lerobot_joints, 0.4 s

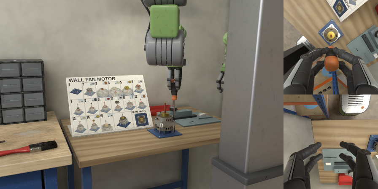R joints 29 -15 86 37 53 -138 -66, 457 -403 206, 0 0 -100, 0 100 0, 48, tips 19 -32 146, 18 32 147, -18 32 147, -18 -32 147. L joints -36 14 61 36 123 144 -63, 498 -102 235, 0 0 -100, 74 -67 0, 8, tips 19 13 146, 18 -11 146, -18 -11 145, -18 12 146. Torso joints 846. Base. Camera -519 538 423, 89 -41 -19, -42 -91 1
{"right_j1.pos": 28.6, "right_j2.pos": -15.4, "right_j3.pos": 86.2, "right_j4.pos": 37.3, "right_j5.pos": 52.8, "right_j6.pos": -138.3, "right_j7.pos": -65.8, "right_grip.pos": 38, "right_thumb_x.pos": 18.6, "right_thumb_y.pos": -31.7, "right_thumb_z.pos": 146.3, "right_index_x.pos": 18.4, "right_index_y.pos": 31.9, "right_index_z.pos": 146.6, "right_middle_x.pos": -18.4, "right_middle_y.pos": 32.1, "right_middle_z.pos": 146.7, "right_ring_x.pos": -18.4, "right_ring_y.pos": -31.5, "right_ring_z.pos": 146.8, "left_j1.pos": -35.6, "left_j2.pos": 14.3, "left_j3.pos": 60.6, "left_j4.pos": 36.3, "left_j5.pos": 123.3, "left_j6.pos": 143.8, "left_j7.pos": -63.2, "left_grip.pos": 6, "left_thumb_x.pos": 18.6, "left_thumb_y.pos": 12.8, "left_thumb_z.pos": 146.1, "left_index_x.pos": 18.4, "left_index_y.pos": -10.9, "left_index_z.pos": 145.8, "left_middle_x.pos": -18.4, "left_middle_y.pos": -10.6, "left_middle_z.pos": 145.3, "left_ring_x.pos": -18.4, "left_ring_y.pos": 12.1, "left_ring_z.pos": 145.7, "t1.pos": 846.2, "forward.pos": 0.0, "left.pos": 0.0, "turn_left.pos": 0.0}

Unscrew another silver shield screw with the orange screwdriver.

{"right_j1.pos": 28.6, "right_j2.pos": -15.4, "right_j3.pos": 86.2, "right_j4.pos": 37.2, "right_j5.pos": 52.8, "right_j6.pos": -138.3, "right_j7.pos": -65.8, "right_grip.pos": 38, "right_thumb_x.pos": 18.6, "right_thumb_y.pos": -31.6, "right_thumb_z.pos": 146.2, "right_index_x.pos": 18.4, "right_index_y.pos": 32.0, "right_index_z.pos": 147.3, "right_middle_x.pos": -18.4, "right_middle_y.pos": 31.4, "right_middle_z.pos": 146.6, "right_ring_x.pos": -18.4, "right_ring_y.pos": -31.6, "right_ring_z.pos": 146.8, "left_j1.pos": -35.7, "left_j2.pos": 15.7, "left_j3.pos": 53.9, "left_j4.pos": 44.1, "left_j5.pos": 117.9, "left_j6.pos": 150.4, "left_j7.pos": -28.1, "left_grip.pos": 0, "left_thumb_x.pos": 17.7, "left_thumb_y.pos": 3.6, "left_thumb_z.pos": 141.7, "left_index_x.pos": 20.4, "left_index_y.pos": 7.1, "left_index_z.pos": 136.8, "left_middle_x.pos": -15.4, "left_middle_y.pos": 5.4, "left_middle_z.pos": 137.5, "left_ring_x.pos": -16.4, "left_ring_y.pos": -8.9, "left_ring_z.pos": 135.7, "t1.pos": 846.1, "forward.pos": -0.1, "left.pos": 0.0, "turn_left.pos": 0.0}
